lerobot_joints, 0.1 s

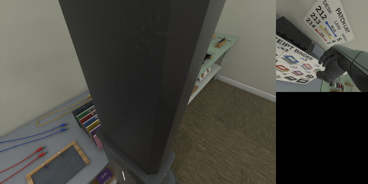R joints -49 17 115 -7 -98 -32, 461 386 1134, 29 -26 -92, 36 92 -15, 26, tips 20 34 149, 31 79 150, 8 79 150, -13 48 80. Torso joints 832. Base. Camera -268 -149 1552, 56 48 -67, 64 -77 0
{"j1.pos": -48.9, "j2.pos": 17.3, "j3.pos": 115.0, "j4.pos": -6.6, "j5.pos": -98.3, "j6.pos": -31.5, "grip.pos": 23, "thumb_x.pos": 19.6, "thumb_y.pos": 33.6, "thumb_z.pos": 148.6, "index_x.pos": 31.0, "index_y.pos": 78.5, "index_z.pos": 149.8, "middle_x.pos": 7.9, "middle_y.pos": 79.0, "middle_z.pos": 149.7, "ring_x.pos": -13.1, "ring_y.pos": 48.4, "ring_z.pos": 80.0, "t1.pos": 831.9, "forward.pos": 0.0, "left.pos": 0.0, "turn_left.pos": 0.0}

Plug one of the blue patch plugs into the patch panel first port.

{"j1.pos": -53.7, "j2.pos": 20.2, "j3.pos": 110.5, "j4.pos": -6.7, "j5.pos": -99.9, "j6.pos": -39.0, "grip.pos": 23, "thumb_x.pos": 19.8, "thumb_y.pos": 33.3, "thumb_z.pos": 148.6, "index_x.pos": 31.0, "index_y.pos": 79.0, "index_z.pos": 149.9, "middle_x.pos": 8.4, "middle_y.pos": 79.0, "middle_z.pos": 149.7, "ring_x.pos": -13.6, "ring_y.pos": 48.3, "ring_z.pos": 79.8, "t1.pos": 831.9, "forward.pos": 0.0, "left.pos": 0.0, "turn_left.pos": 0.0}
